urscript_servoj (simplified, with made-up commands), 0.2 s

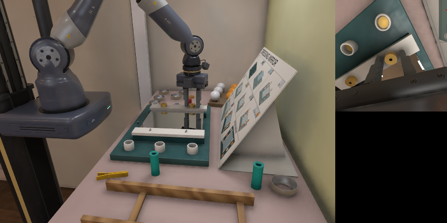R joints -23 48 88 0 43 129, 486 178 65, 0 0 -100, 96 -29 0, 37. Torso joints 535. Base. Camera 558 -658 375, -19 91 -37, 98 18 -5
servoj([-0.3938, 0.8452, 1.5434, 0.0051, 0.7507, 2.2562])
rq_move(170)
set_torso([0.535])
set_base([0.000, 0.000, 0.0000])

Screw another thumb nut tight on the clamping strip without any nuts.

servoj([-0.3996, 0.8237, 1.5417, 0.0042, 0.7750, 2.2366])
set_base([0.000, 0.000, -0.0002])
